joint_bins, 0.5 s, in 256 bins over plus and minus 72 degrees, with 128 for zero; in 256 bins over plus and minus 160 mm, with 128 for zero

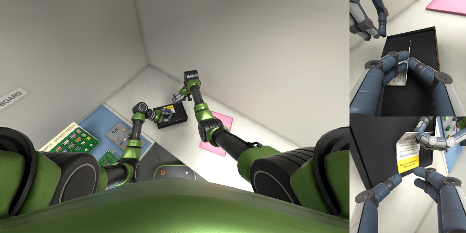R joints -13 31 67 0 -97 -96, 609 -13 144, -21 61 -76, -25 72 64, 20, tips 0 -19 145, 12 18 146, -12 18 147. L joints -2 1 91 48 -100 -4, 523 32 116, 50 -70 -52, -86 -31 -41, 0, tips 0 7 145, 12 -6 146, -12 -6 146. Torso joints 777. Base. Head 0 63. Camera 98 -1 903, 45 0 -89, 0 -100 0

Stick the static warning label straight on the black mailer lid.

120 128 117 128 138 136 40 128 128 128 128 128 128 128 128 128 128 128 128 128 128 128 0 128 128 128 128 128 128 128 128 128 128 128 128 128 128 128
